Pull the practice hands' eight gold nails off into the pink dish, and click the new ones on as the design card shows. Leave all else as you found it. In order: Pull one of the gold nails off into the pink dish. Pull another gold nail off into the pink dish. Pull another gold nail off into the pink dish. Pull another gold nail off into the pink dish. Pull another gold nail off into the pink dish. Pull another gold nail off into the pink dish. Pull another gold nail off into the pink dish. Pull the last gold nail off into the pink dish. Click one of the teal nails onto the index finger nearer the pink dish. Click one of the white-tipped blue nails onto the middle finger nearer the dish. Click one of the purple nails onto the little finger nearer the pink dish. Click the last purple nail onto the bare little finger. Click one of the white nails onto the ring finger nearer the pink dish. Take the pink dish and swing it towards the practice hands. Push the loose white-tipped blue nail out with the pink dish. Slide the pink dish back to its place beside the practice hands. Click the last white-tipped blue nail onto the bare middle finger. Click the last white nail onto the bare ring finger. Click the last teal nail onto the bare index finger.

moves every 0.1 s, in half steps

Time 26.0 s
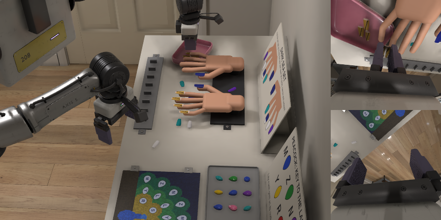C541 R455738507500600500441500419094e383704470 L506783655500600500489500401014e475714725

L542512604e436498543
L535530587e458502529
L521556558e484504510
L511566529
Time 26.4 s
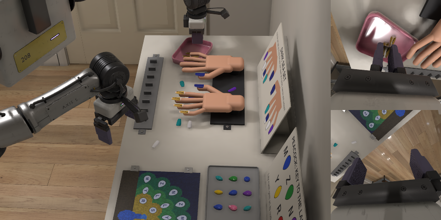C541 R455738507500600500441500419094e383704470 L512791671500600500489500401014e466714731

L505554509
L502532501
hold
L500502500
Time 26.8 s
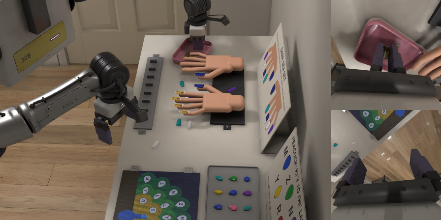C541 R455738507500600500441500419094e383704470 L513797672500600500489500401014e469714730

hold
hold
L500512500
L500524500500500500510
L500522500500500500507
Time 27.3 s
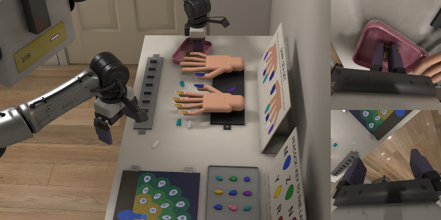C541 R455738507500600500441500419094e383704470 L513800672500600500490500401014e470714729

hold
hold
hold
hold
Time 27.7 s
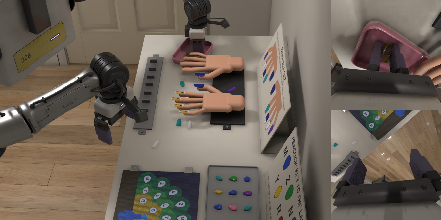C541 R455738507500600500441500419094e383704470 L513801672500600500489500401021e470714729

L500496500
L500480500
L499458497
L497432488
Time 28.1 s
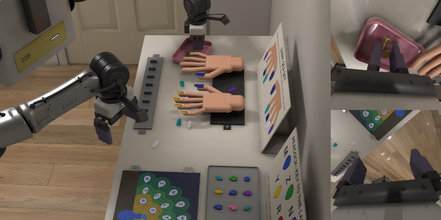C541 R455738507500600500441500419094e383704470 L513795671500600500489500401021e468714730

L492418474
L485434442
L479464413
L475486393
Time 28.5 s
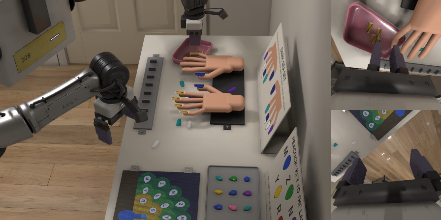C541 R455738507500600500441500419094e383704470 L510784661500600500489500401021e471713728

L471496392
L470500393
L472500394e577502425
L471500392
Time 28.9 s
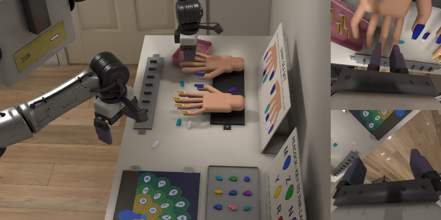C541 R455738507500600500441500419094e383704470 L503783636500600500490500401021e486715715

L473498392
L470502393
L472502394
L474504400
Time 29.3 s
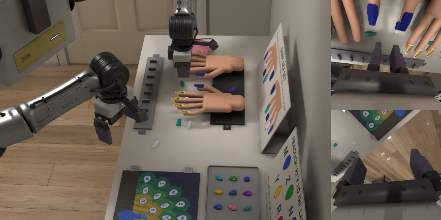C541 R455738507500600500441500419094e383704470 L498783613500600500490500401021e500716695

L477510412e540508406
L482524434e528510427
L490536460e516514448
L495536482
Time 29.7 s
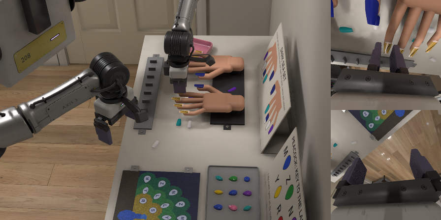C541 R455738507500600500441500419094e383704470 L495789601500600500490500401021e506719679

L498528495
L500516500
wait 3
L500500500500500500479
hold
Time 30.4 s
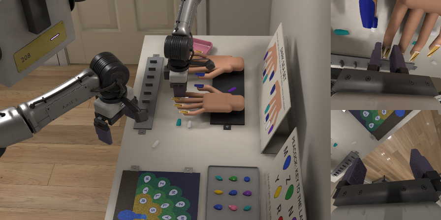C541 R455738507500600500441500419094e383704470 L494791601500600500489500401021e506720678

hold
hold
hold
hold
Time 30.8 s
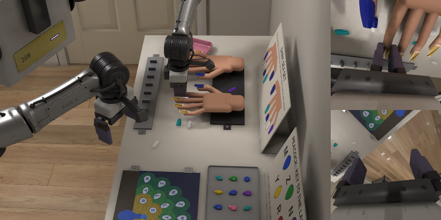C541 R455738507500600500441500419094e383704470 L494791601500600500489500401014e506720678

L500498500
L500492500
L499478506
L503460517
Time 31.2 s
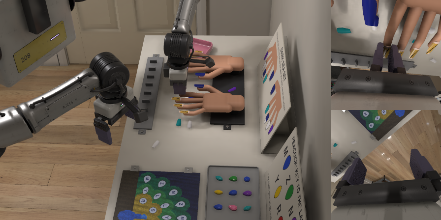C541 R455738507500600500441500419094e383704470 L494788602500600500490500401014e506719679

L507458541
L513472577
L516488602
L516496613
